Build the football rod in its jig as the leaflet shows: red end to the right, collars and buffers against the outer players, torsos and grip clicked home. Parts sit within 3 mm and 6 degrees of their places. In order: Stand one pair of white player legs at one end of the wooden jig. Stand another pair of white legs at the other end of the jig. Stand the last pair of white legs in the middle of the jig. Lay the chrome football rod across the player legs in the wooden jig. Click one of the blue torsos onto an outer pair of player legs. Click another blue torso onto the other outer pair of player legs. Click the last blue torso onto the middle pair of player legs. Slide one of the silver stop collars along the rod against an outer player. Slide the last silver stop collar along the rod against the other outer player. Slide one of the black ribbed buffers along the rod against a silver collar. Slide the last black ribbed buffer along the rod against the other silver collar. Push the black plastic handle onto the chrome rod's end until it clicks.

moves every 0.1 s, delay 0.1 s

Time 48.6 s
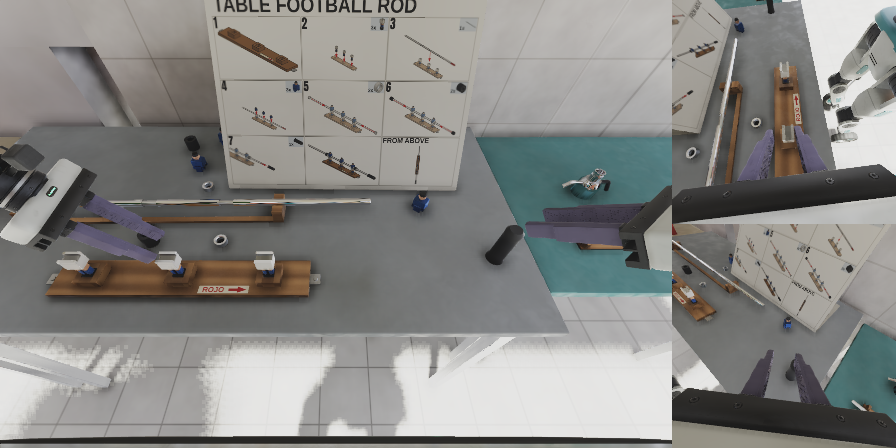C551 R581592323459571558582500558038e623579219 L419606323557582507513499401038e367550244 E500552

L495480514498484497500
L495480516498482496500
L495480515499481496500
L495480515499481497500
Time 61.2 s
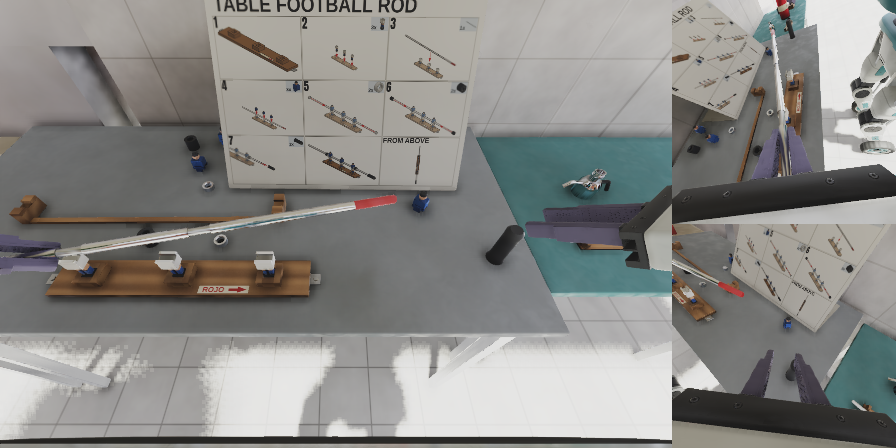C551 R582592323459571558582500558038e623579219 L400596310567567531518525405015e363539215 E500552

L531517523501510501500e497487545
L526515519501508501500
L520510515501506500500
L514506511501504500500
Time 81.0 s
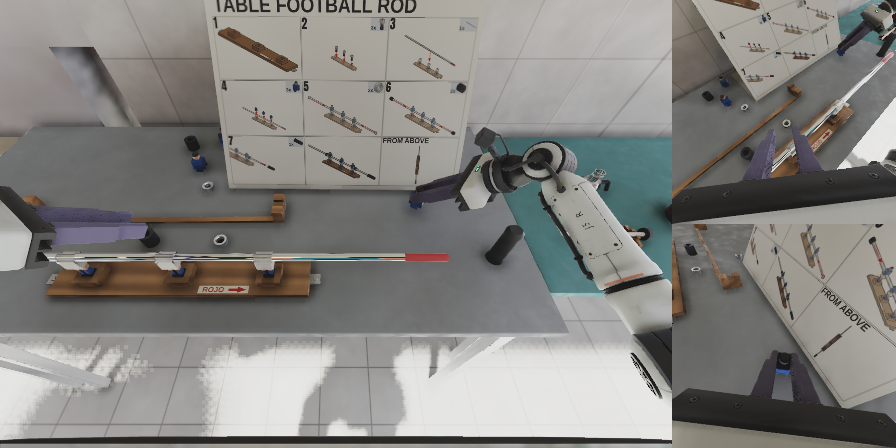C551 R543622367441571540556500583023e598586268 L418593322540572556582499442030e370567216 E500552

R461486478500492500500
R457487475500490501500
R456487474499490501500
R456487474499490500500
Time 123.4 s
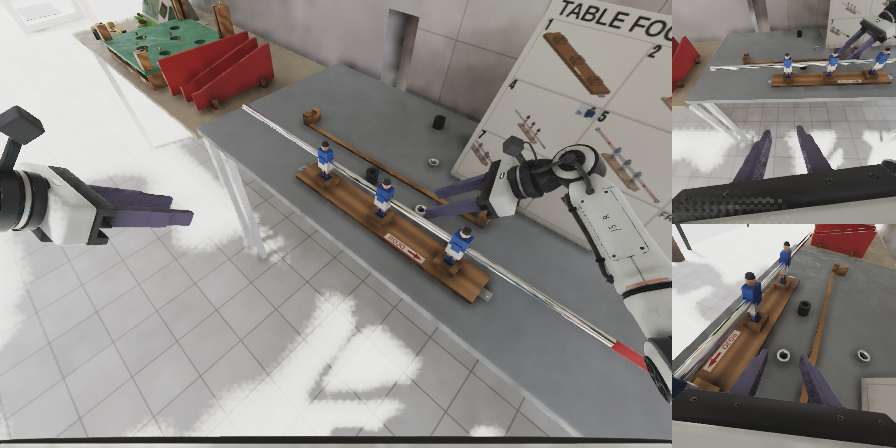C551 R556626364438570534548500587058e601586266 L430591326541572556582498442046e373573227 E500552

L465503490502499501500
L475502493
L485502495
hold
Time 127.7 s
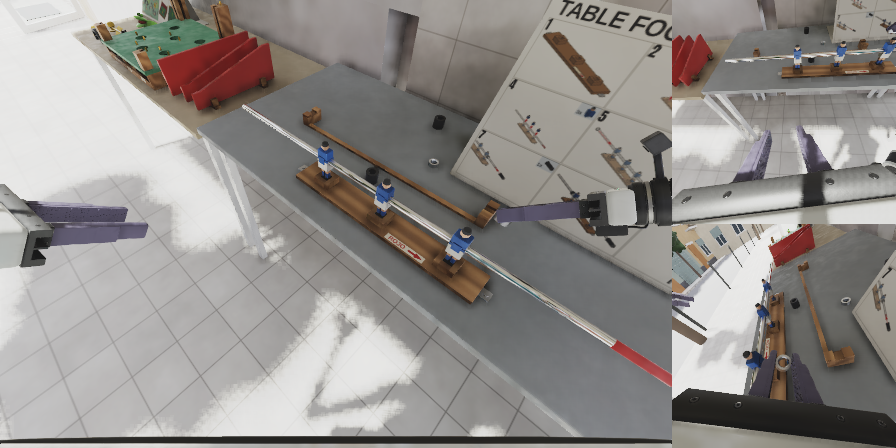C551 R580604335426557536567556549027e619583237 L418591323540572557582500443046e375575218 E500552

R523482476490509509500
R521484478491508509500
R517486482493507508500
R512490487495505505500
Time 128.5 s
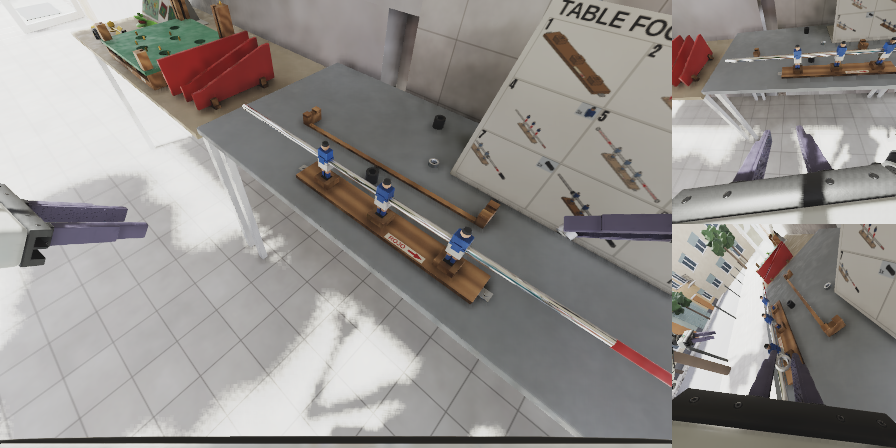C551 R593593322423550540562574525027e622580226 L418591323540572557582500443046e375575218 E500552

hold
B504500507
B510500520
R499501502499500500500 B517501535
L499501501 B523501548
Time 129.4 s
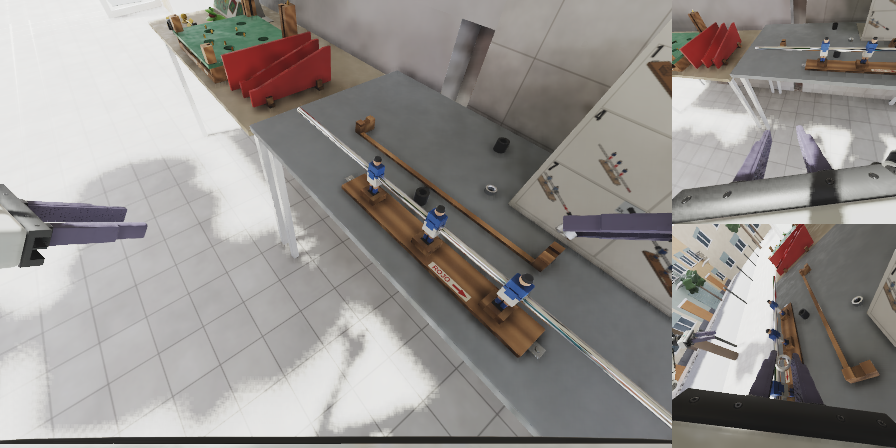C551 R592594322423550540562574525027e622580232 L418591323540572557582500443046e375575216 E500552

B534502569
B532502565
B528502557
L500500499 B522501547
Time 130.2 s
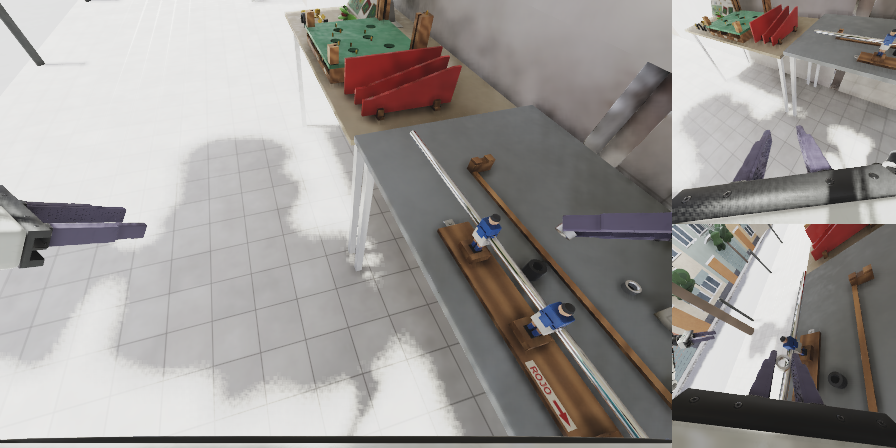C552 R593594322423550540562574525027e623580226 L418592322539572558583500444046e375575217 E500552

B524500487
L500501502 B540499481
B550499477
B553499475
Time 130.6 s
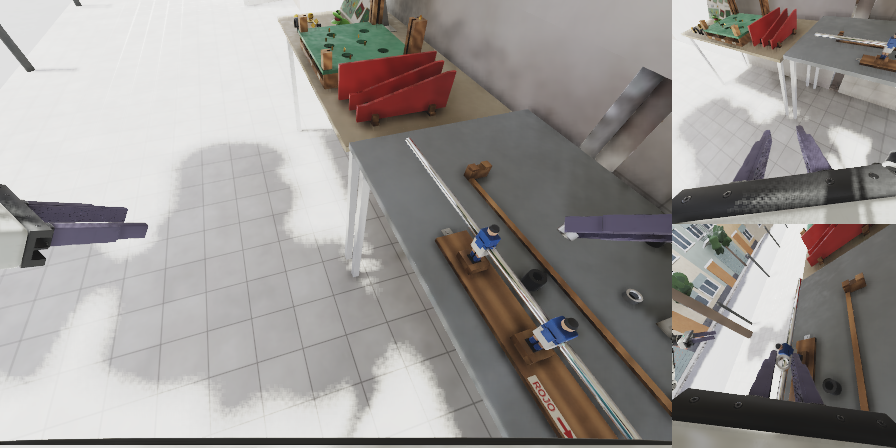C551 R593593322424550540562574525027e623580228 L418591323540571558582500443046e375575222 E500552

B549499477
L500500500 B540499481
B526499487
L500499498 B511500494
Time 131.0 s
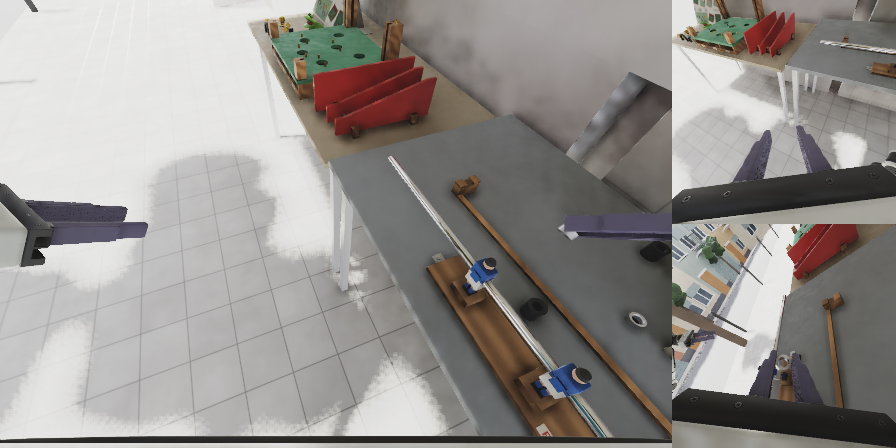C552 R593594322423550540562574525027e623580226 L418592323540572557582500443046e375575219 E500552

B502500495
B500500489
B503500480
B507500471
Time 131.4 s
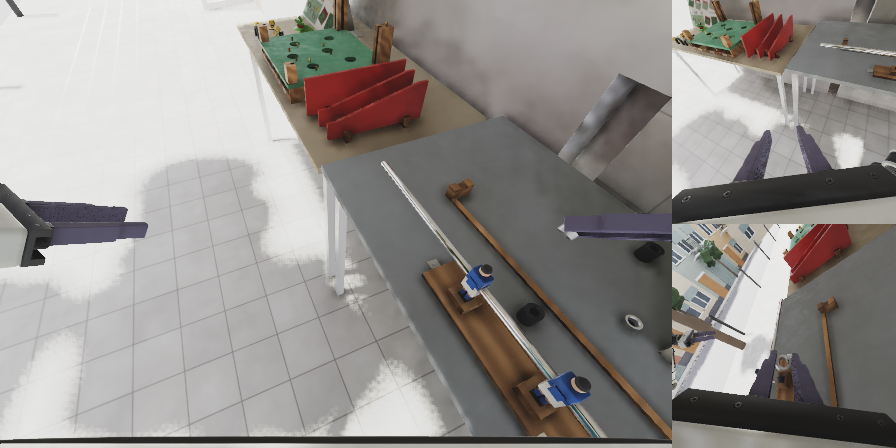C551 R593593322424550540562574525027e623580225 L418591323540571557582500443046e375575220 E500552

B510500462
L501500501 B512500454
B513499448
R501501499 B514499442
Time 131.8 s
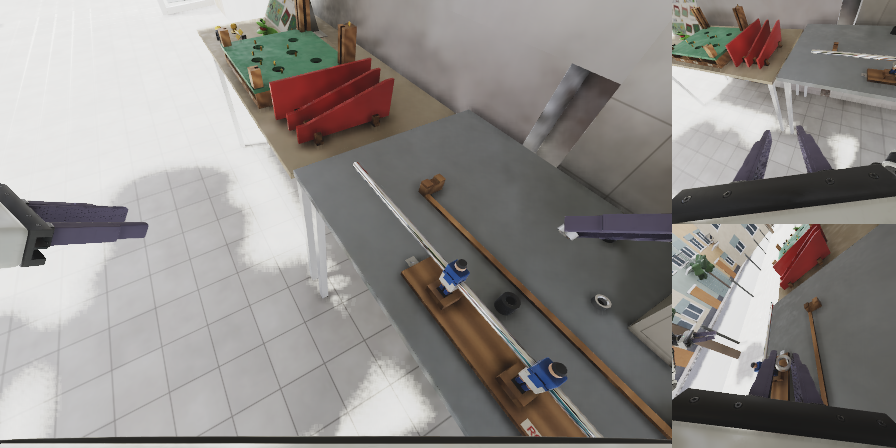C551 R593593322424550540562574525027e623580224 L419591323540571557582500443046e375575222 E500552

B515499436
B516499431
B517499428
B518499424
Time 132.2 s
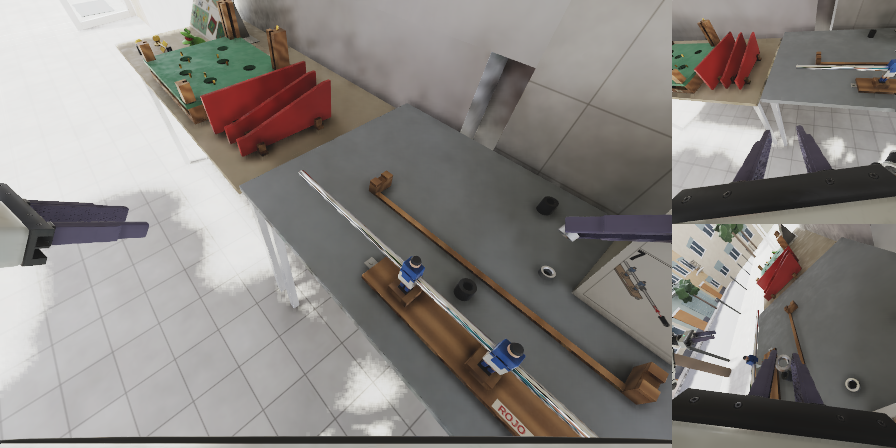C551 R593594322424550540562574525027e623580223 L419591323540572557582500443046e375575223 E500552

B518499422
L501500500 B518499420
B519498420
B519498421
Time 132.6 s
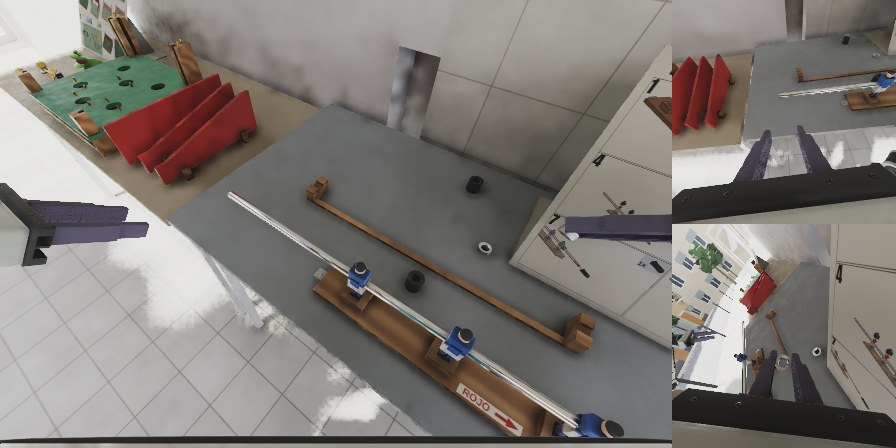C551 R593594322423550540562574525027e623580223 L419592323540572557582500443046e375575223 E500552

B518499422
B517499424
B517499428
B516499432
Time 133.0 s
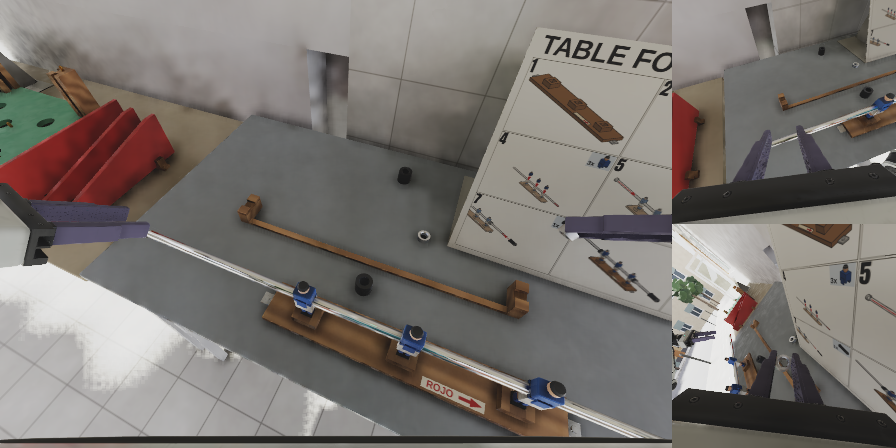C551 R593594322424550540562574525027e623580223 L419592323540572557582500443046e375575223 E500552

B515499437
B514499443
L499499500 B512499449
L499500500 B510500456
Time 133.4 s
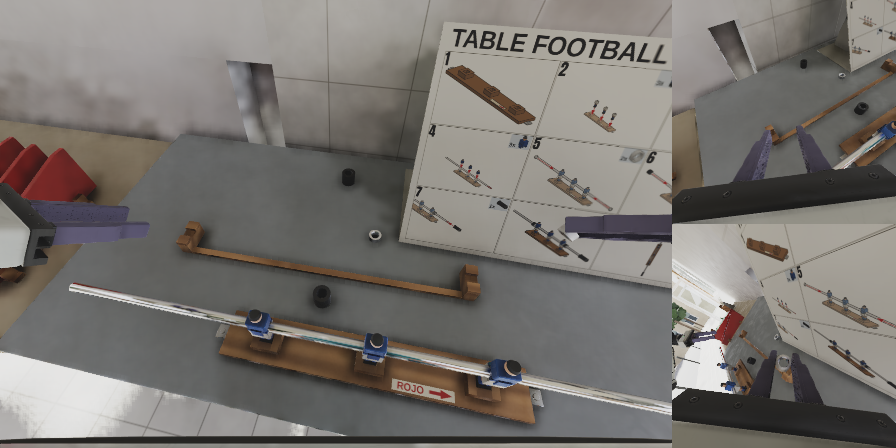C551 R593594322423550540562574525027e623580224 L419591323540572557582500443046e375575221 E500552

R499499500 B508500464
B506500472
B505500481
R500500501 L499500499 B503500489
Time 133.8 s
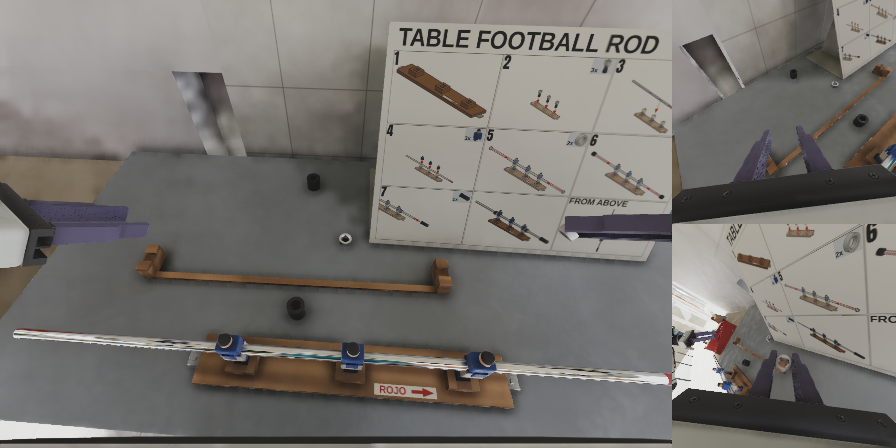C551 R593593322423550540562574525027e622580225 L419591323540572557582500443046e375575219 E500552

R499500501
hold
hold
hold
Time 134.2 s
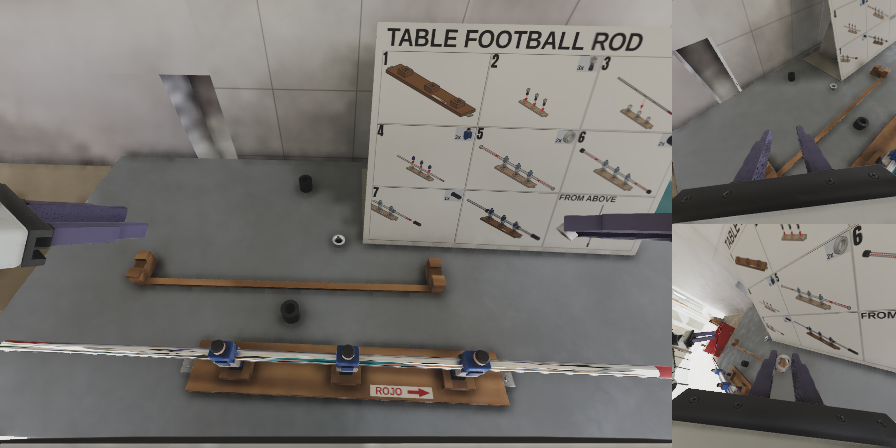C551 R593593322423550540562574525027e622580226 L418592323540571557582500443046e375575218 E500552

hold
B500500494
B500500485
B500500482
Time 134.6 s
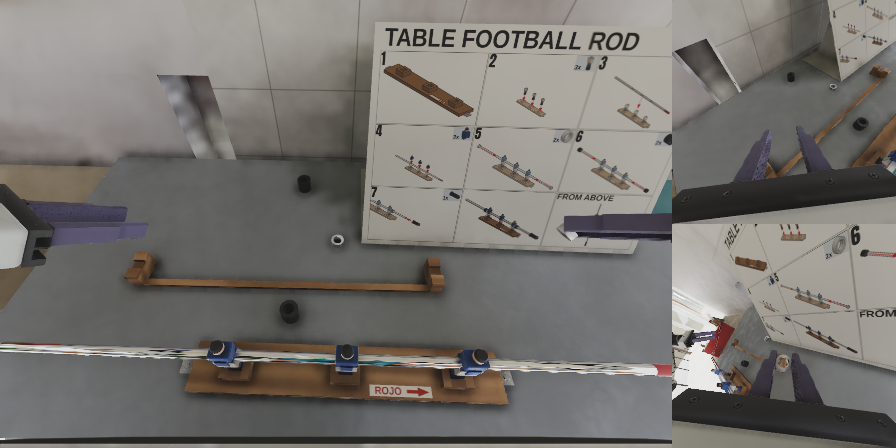C551 R593593322423550540562574525027e623580226 L418592323540571557582500443046e375575218 E500552

B500500489
hold
hold
hold
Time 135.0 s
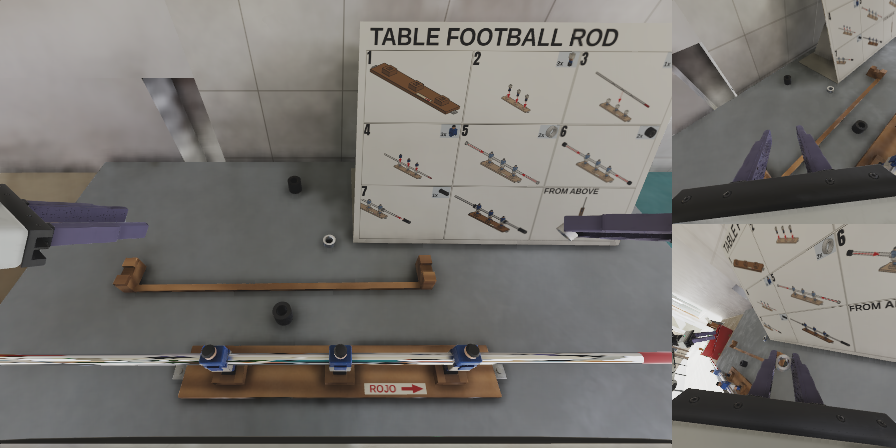C551 R593593322423550540562574525027e623580226 L418592323540572557582500443046e375575218 E500552

hold
R503501498499502501500
R506502495498504501500
R511504491496506502500
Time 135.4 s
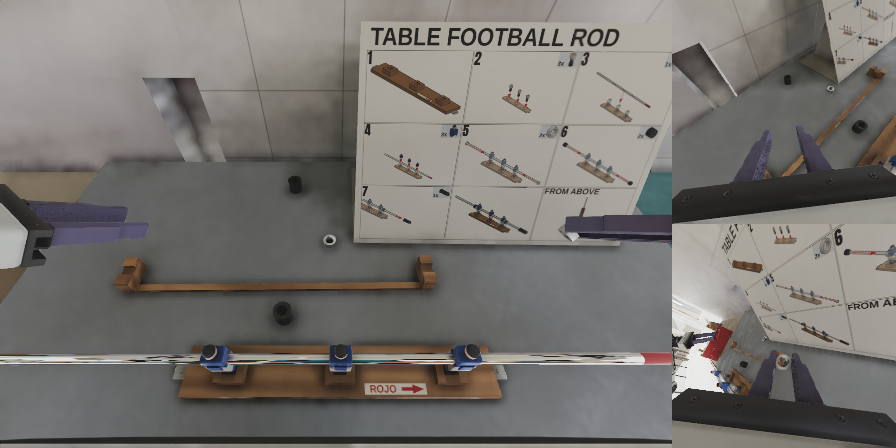C551 R594594321424550542562575522027e622580224 L418592323540571557582500443046e375575218 E500552

R515506487494509504500
R519509484492512505500
R522510482491513505500
R523510480491513506500
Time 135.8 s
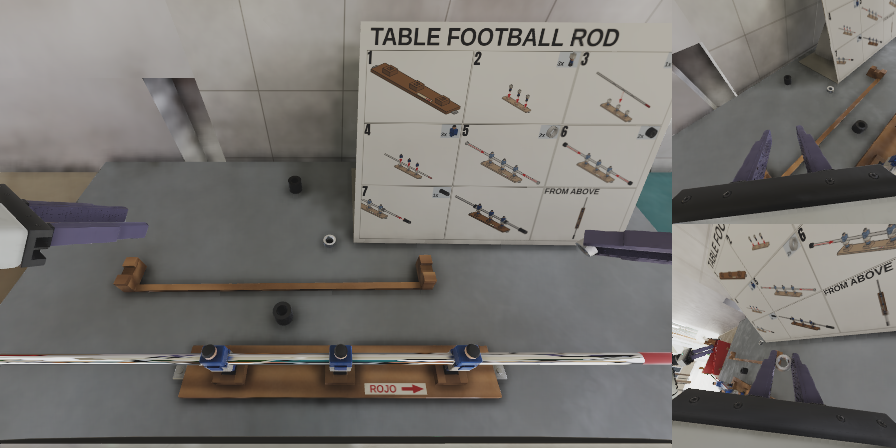C551 R603597314429550549559581503027e620582215 L418592323540571557582500443046e375575218 E500552

R523510479491513507500
R524510479491513508500
R525511478491512508500
R526512476492511509500
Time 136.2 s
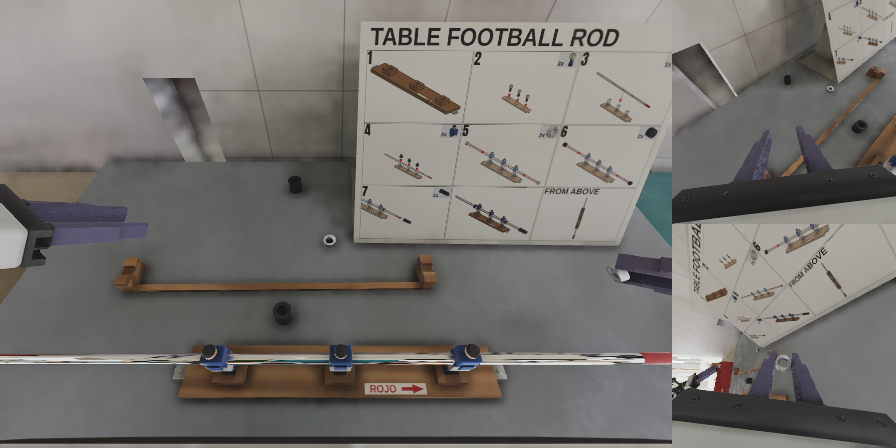C551 R613602305433549556547586481027e617583206 L418592323540571557582500443046e375575218 E500552

R527511475492511510500
R526512474492509512500
R526512474492508513500
R527513473492507513500
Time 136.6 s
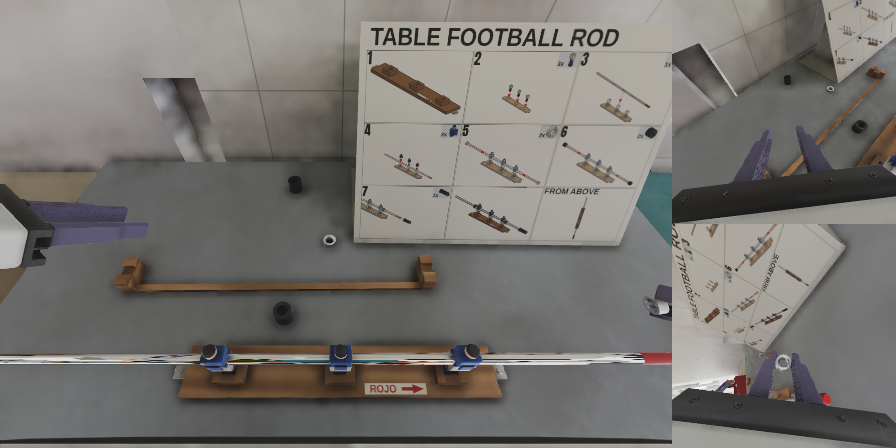C551 R625607293434544560527590464027e616582201 L418592323540571557582500443046e375575218 E500552

R526512472492506513500
R522512474493504513500
R518512478493503511500
R511510484495502508500e507492502
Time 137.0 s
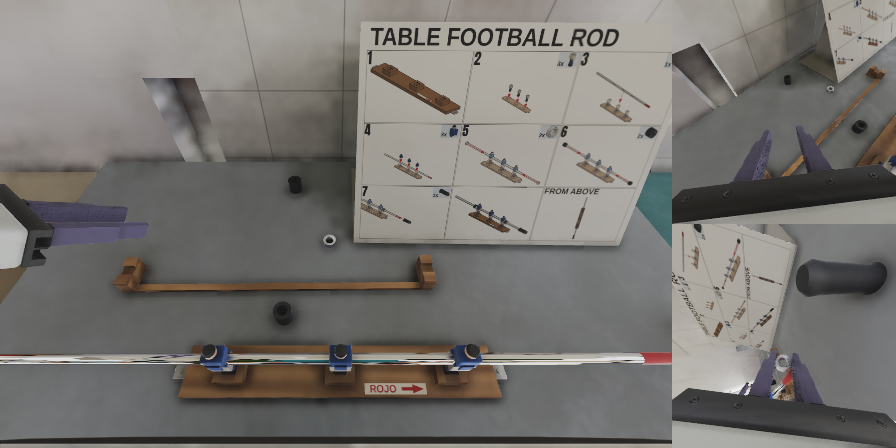C551 R636613281430537561506588453027e619579202 L418592323540571557582500443046e375575218 E500552

R504509489496502506500e505493498
R500506494
R498504498
hold
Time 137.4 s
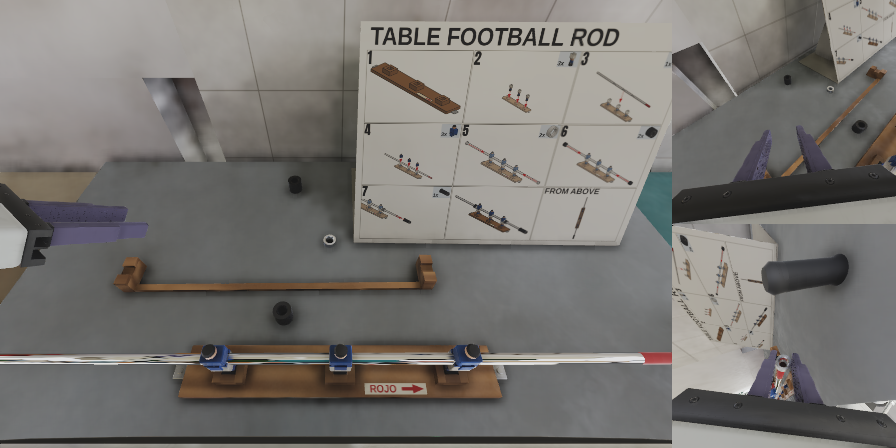C551 R636615278429536561500587450027e620577201 L418591323540571557582500443046e375575218 E500552

R499501500
hold
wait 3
R499500501500500501500
R497499501
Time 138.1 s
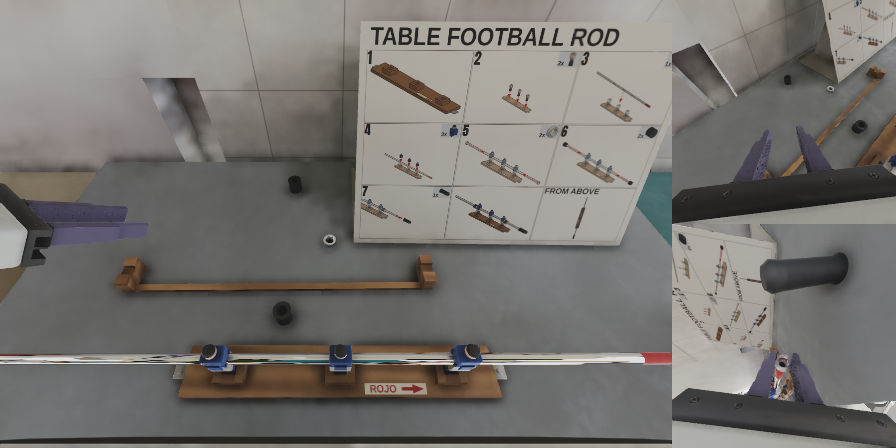C551 R636615278429535561500587450027e619577201 L418591323540571557582500443046e375575218 E500552

R495499501
R495500500
R495500500
R495500500
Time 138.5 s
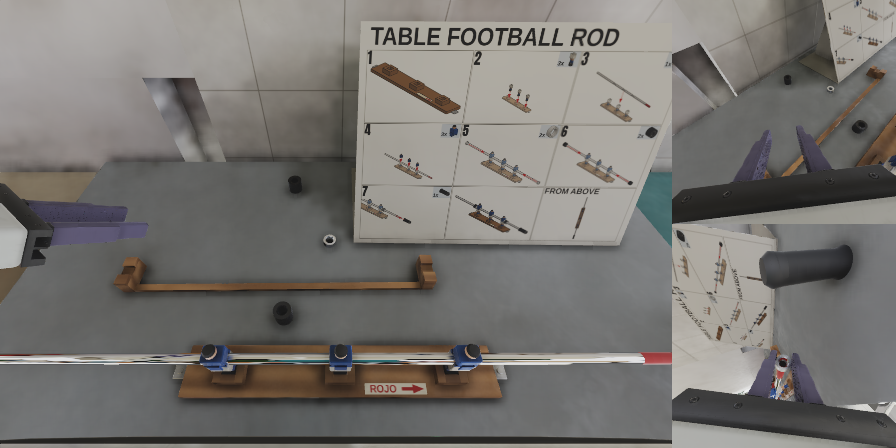C551 R634615279429535561500587450027e618578200 L418591323540571557582500443046e375575218 E500552

R494500500
R494500500
R494500500
R495500500
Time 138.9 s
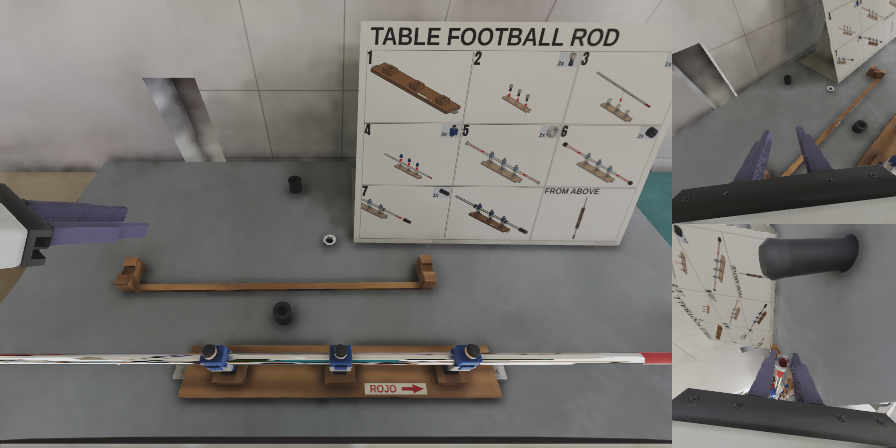C551 R631615279429535561500587450027e617579198 L418591323540571557582500443046e375575218 E500552

R496500500
R497500500
R498500500
hold
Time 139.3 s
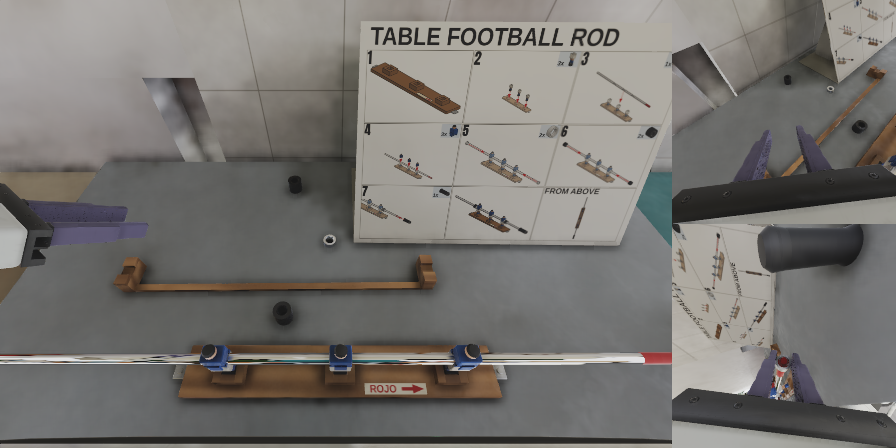C551 R630615279429535561500587450027e616579197 L418591323540571557582500443046e375575218 E500552

hold
R492500500
R483500500
R471500500
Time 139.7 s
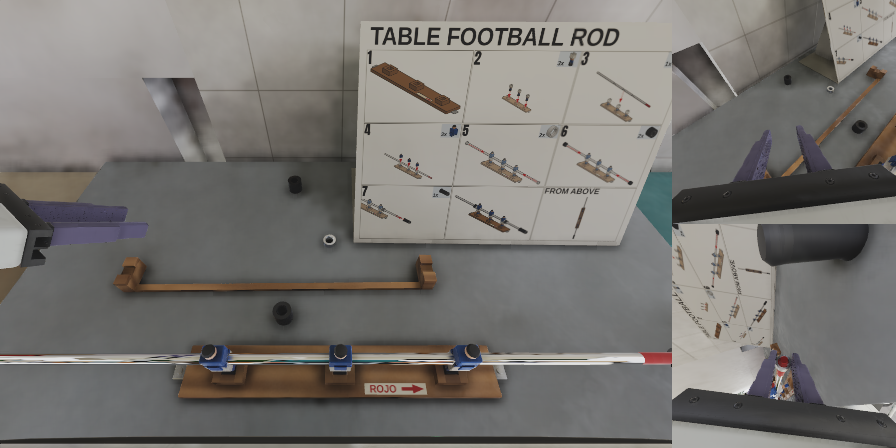C551 R626615279429535561500587450027e613580194 L418591323540572557582500443046e375575218 E500552

R461500500
R454500499
R452500499e471510480
R451500500e470509482
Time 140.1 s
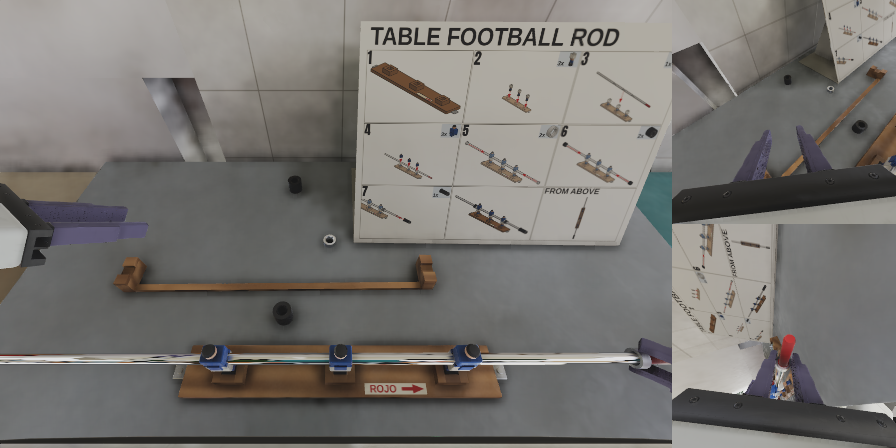C551 R607615279429535561500587450027e602584184 L418591323540572557582500443046e375575218 E500552

R450501500500499500500e471506483
R450501499
R451501499
R451501500
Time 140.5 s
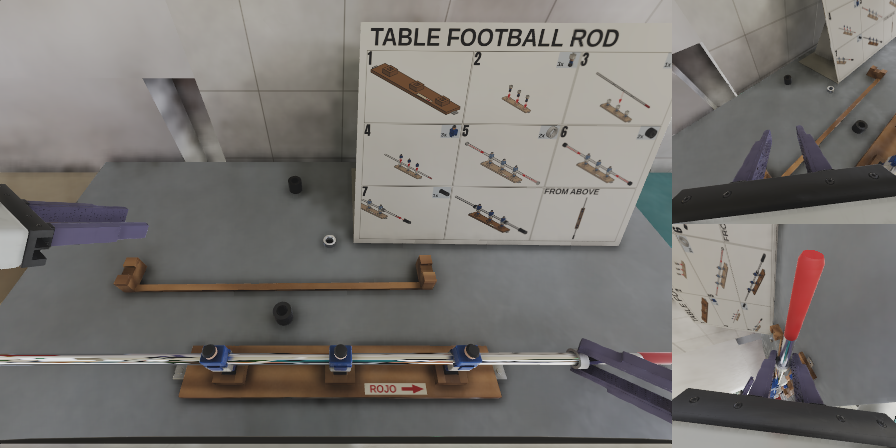C551 R585616279429535561500587450027e589586177 L418592323540571557582500443046e375575218 E500552

R451501500
R452501499
R454501499e472501490
R462501499e476501493
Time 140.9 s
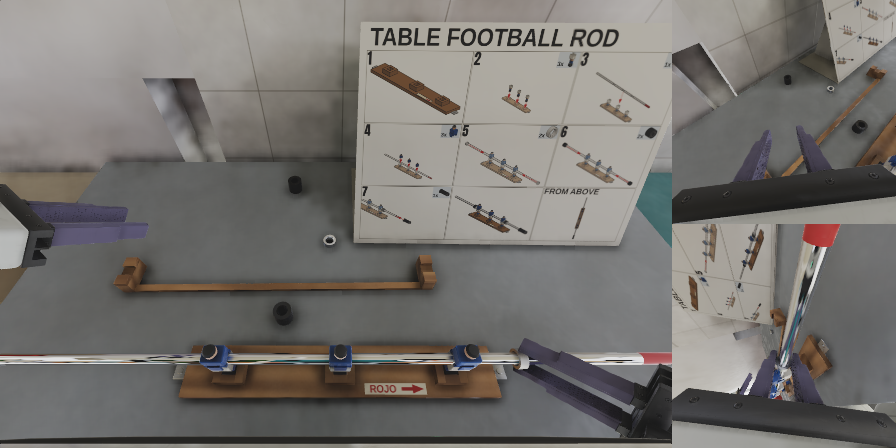C551 R563615279429535561500587450027e577586171 L418592323540572557582500443046e375575218 E500552

R471501500
R481501500
R489501500
R493501499
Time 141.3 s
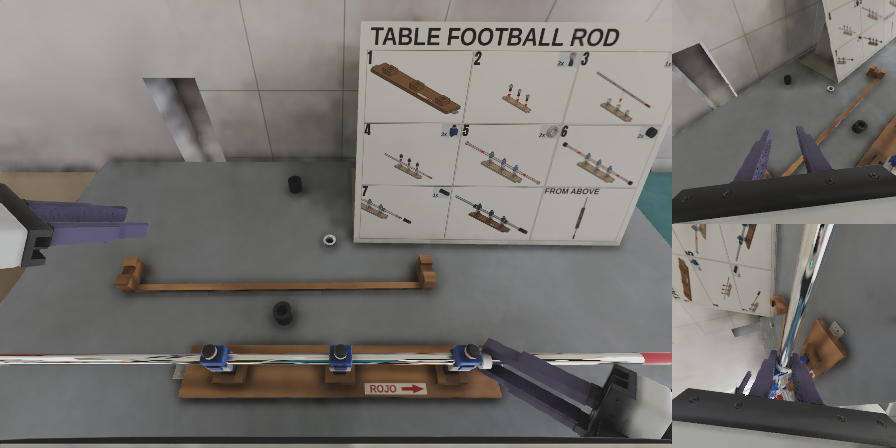C551 R554615279429535561500587450027e571586169 L418591323540571557582500443046e375575218 E500552

R496501499
hold
hold
R500500500
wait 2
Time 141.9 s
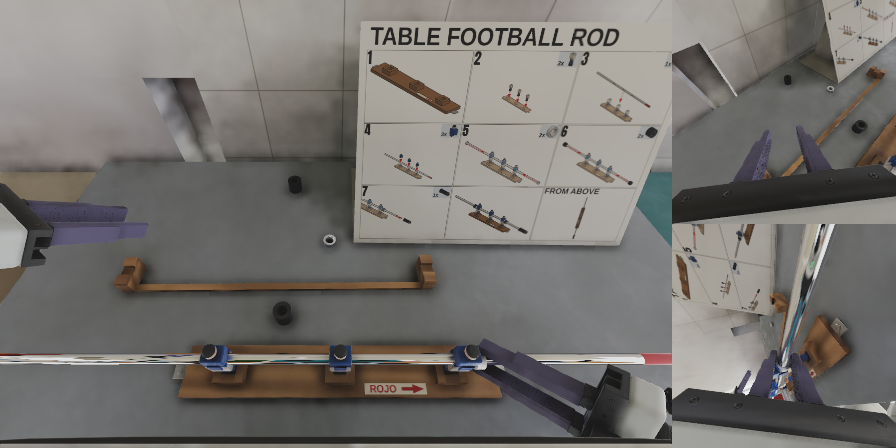C551 R553615278429535561500587450027e571585169 L418591323540571557582500443046e375575218 E500552

hold
R500500500500500500515
hold
hold
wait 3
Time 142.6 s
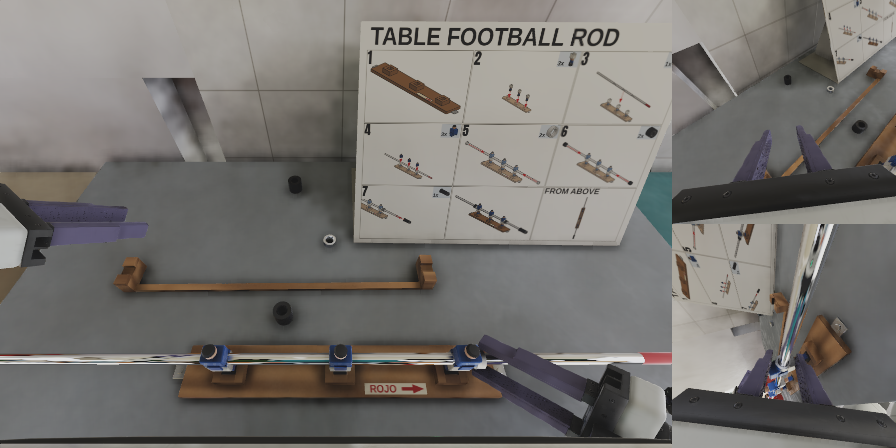C551 R553615278429535561500587450042e571585169 L418591323540571557582500443046e375575218 E500552

R501500499 L502501501500501500512
R502498496 L507503502500503500500
R503495492 L515507504500505500500
R505492486 L525511507500509500500
R508489483500499499500e496490491 L534515510500513500500
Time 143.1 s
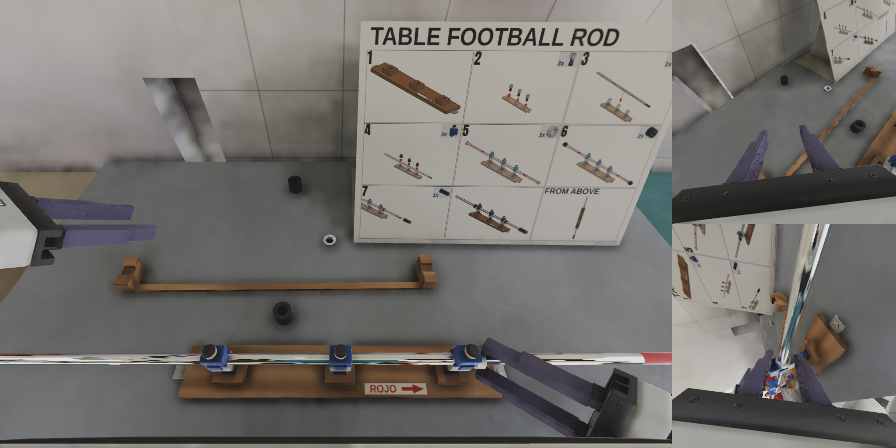C551 R554614276429535561500587450042e570582166 L423594324543572555578500438058e374574222 E500552

R510487487501498498500e494497496 L541519512500516500500
R511485495503497496500e499504503 L546521513501517499500e510512535
R511484507505495493500e513509509 L548521513501517499500e519521537
R511485519506493491500 L548522513500518500500
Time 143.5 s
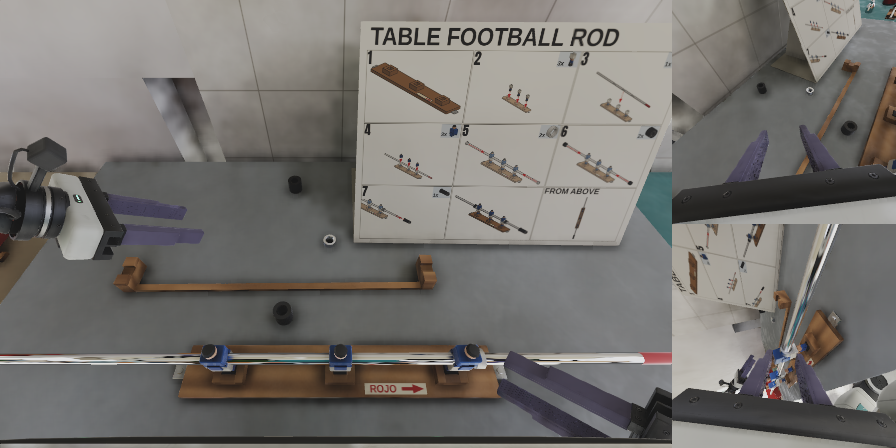C551 R559607272429537559507588453042e571583167 L442602329556571543561500421058e378578237 E500552

R512485529508492489500 L548522513500518500500
R512484535509492487500 L548521513501518499500
R511484537509492486500 L547521512501518499500
R511484536509492486500e547503535 L546521512501517500500
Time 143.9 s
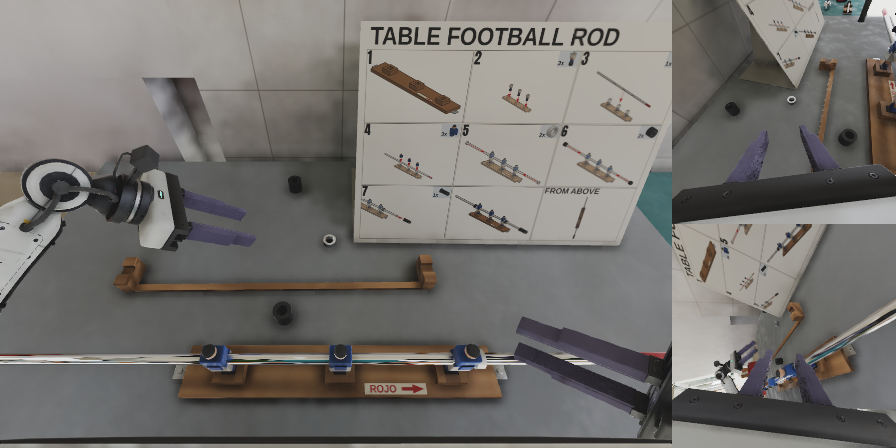C551 R564600285429544555528590466042e590589181 L463612335566571526537500407058e390585254 E500552

R511486533509492487500e543498534 L546522512500517500500
R511488530509492487500 L543521512500517500500
R510490527509492486500 L538518511501515500500
R508492523509492486500 L530514508501511500500
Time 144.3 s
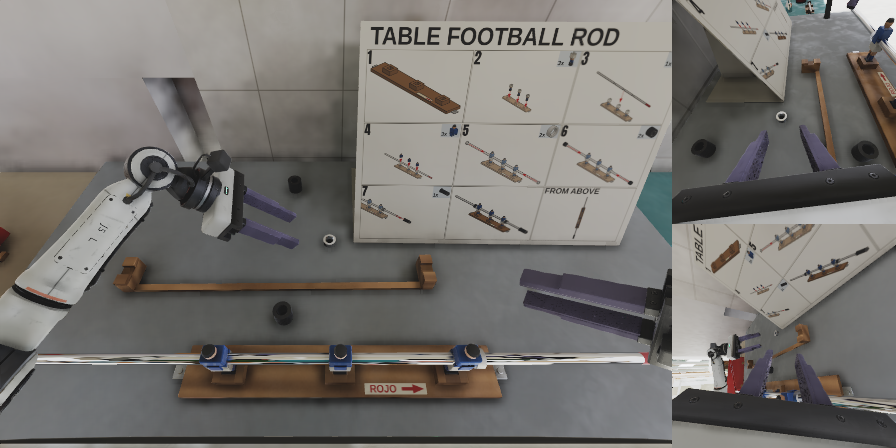C551 R568595299432551552550585483042e608587196 L482622341570571507511499401058e406587270 E500552

R508493520509492487500 L521510505500507500500
R508494519509492487500 L512506504500504500500
R508495519509491486500 L505502502
R508494520509491486500
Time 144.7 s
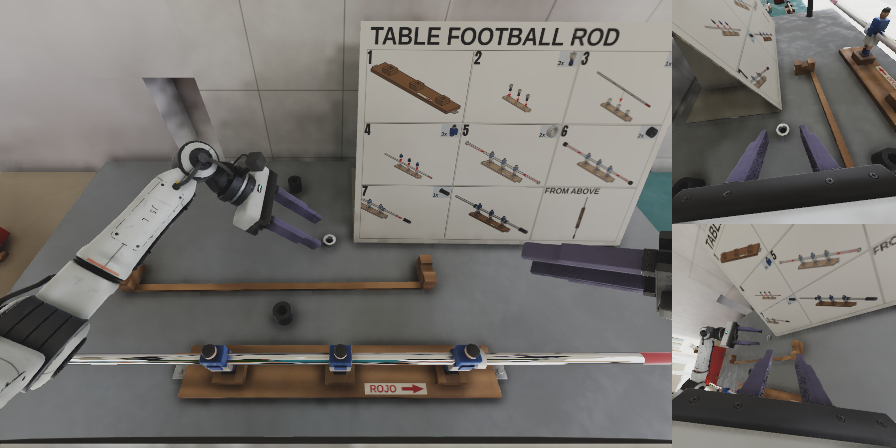C551 R572592308436558551568573502042e617583207 L491626343571571500500499400058e412586275 E500552

R508494519509492487500
R509495519509492487500 L500500500500500500500
R508495517510492486500 L500500500
R507496515509492486500
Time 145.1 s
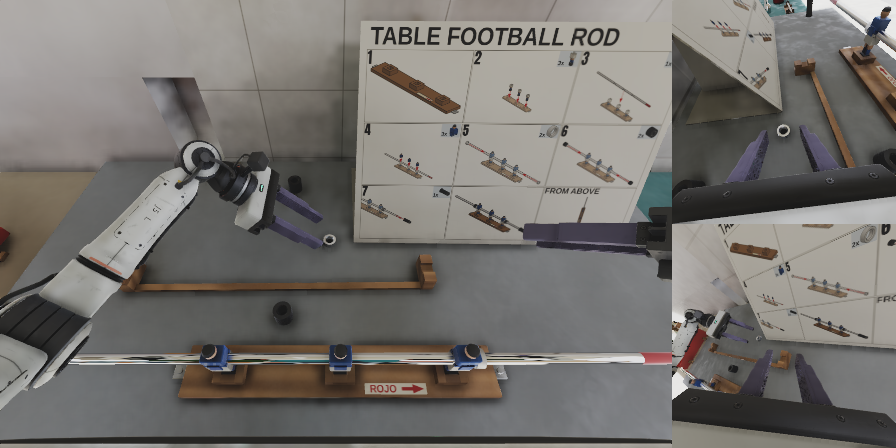C551 R576589317442564551580556521042e623578216 L491625343571571500500500400058e412586275 E500552

R506499511509491487500
R506501508509491487500
R506503505509492487500
R505503503509492486500
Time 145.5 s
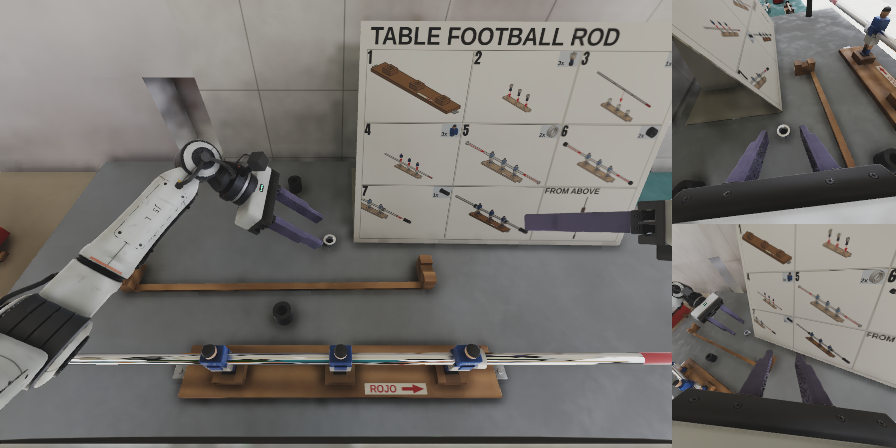C551 R579589322449568553586534539042e626575219 L491625343571571500500500400058e412586275 E500552

R504504502509492486500
R504504502508492487500
R504503502507493489500
R503502502506494491500
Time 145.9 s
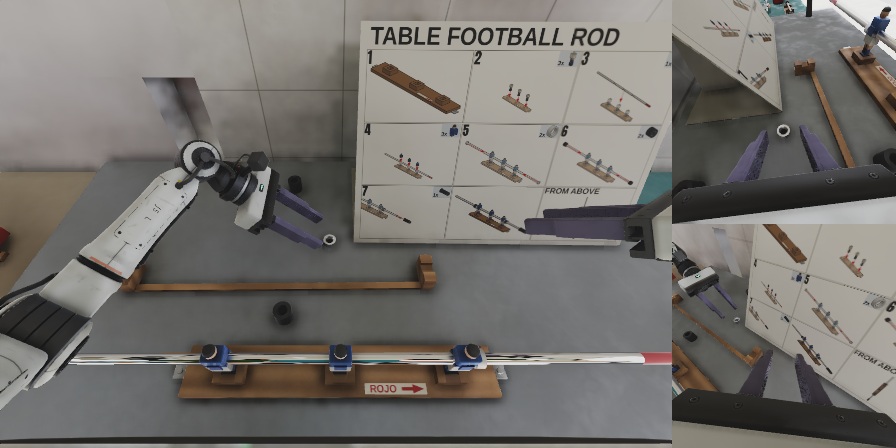C551 R581591323457571556585510552042e626574218 L491625343571571500500500400058e412586275 E500552

R502501501504496494500
R501501501502498496500
R501501501501499498500
hold
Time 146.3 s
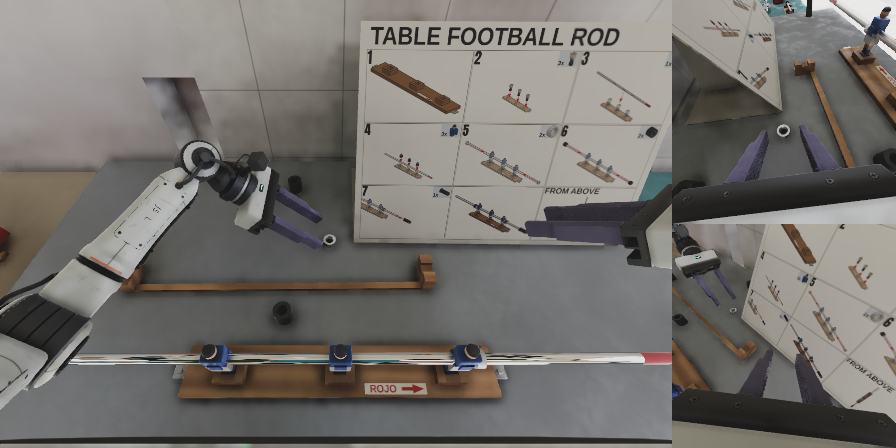C551 R581591323460571558582500557042e626573218 L491625343571571500500500400058e412586275 E500552

R500500499
hold
R500500500 L501501500
L505504500
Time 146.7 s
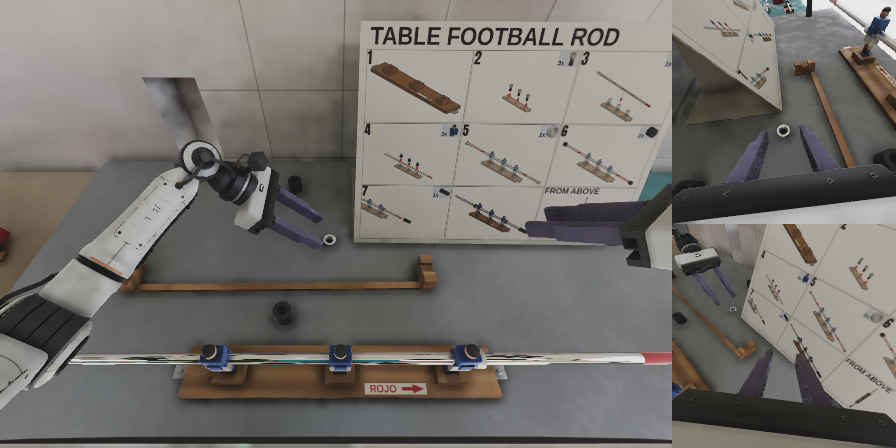C551 R581591323460571558582500557042e626573218 L491625343571571500500500400058e412586275 E500552

L509507501
L512511501501500500500
L513513501
L511513500
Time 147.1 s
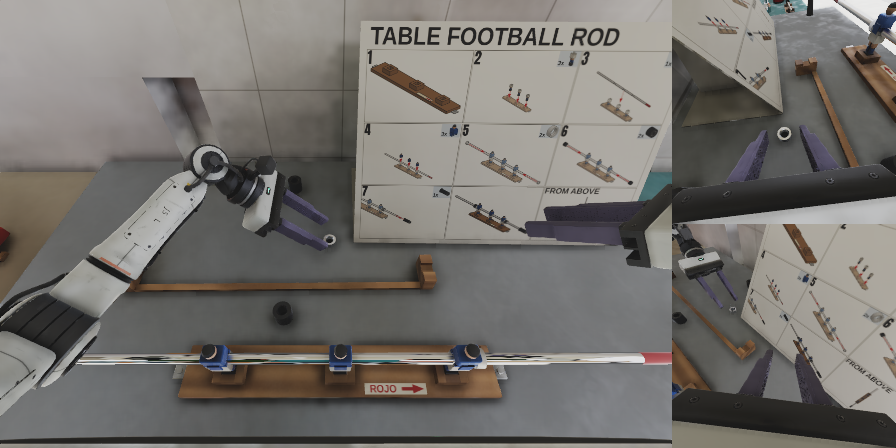C551 R581591323460571558582500557042e626573218 L495629343571571500500500400058e416588275 E500552

L508510501
L505507500
L503504500e505503498
hold
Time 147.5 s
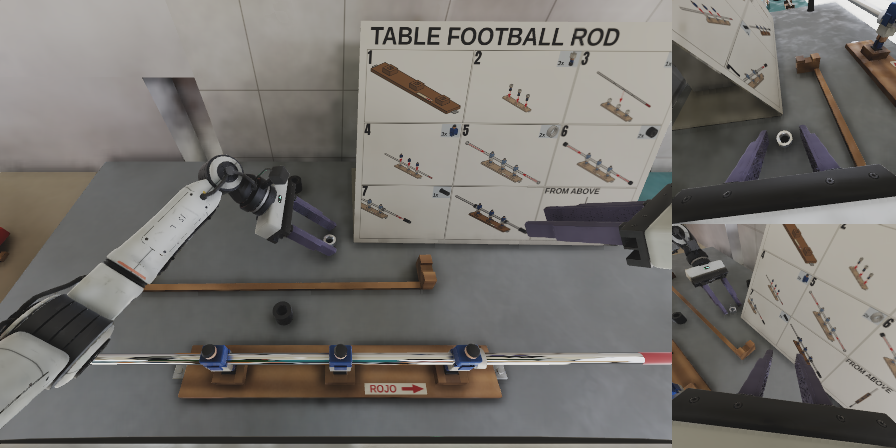C551 R581591323460571558582500557042e626573218 L498633343571571500500500400058e418589275 E500552

hold
hold
L500500500500500500460
L500500500500500500460
L500500500500500500460
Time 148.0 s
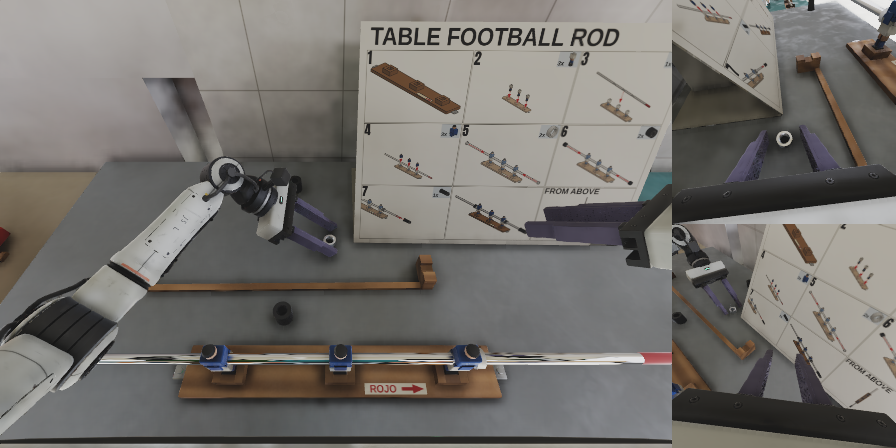C551 R581592323460571558582500557042e626573218 L498634343571571500500500400057e419589275 E500552

L500500500500500500460
L500500500500500500473
hold
L500499500
L500495500
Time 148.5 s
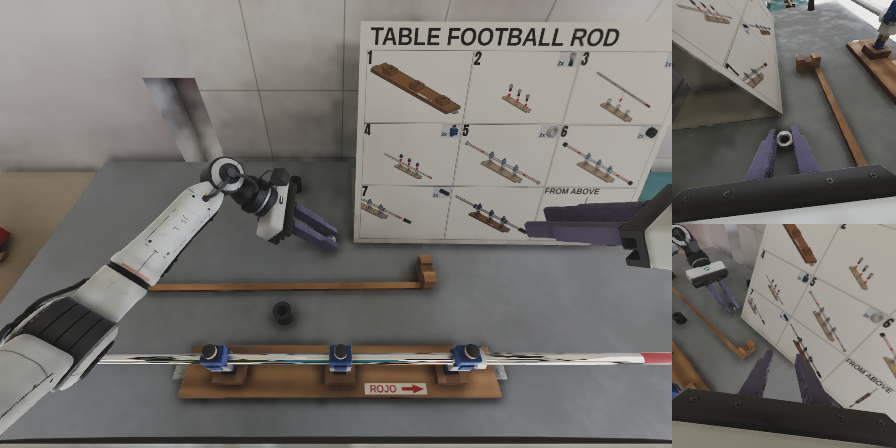C551 R581592323460571558582500557042e626573218 L498634343571571500500500400027e419589275 E500552

L498490499499499500500
L492484497498497499500
L485480495496494498500
L476478492493491498500
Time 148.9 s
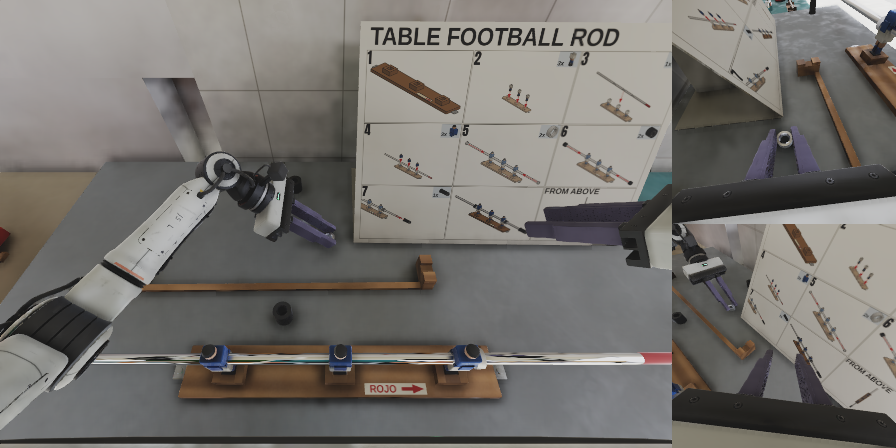C551 R581592323459571558582500557042e626573218 L496628342571570502504498400027e414588273 E500552

L469476490491489497500
L465476488490488497500
L462477487489487497500
L461478487489486496500e473498478
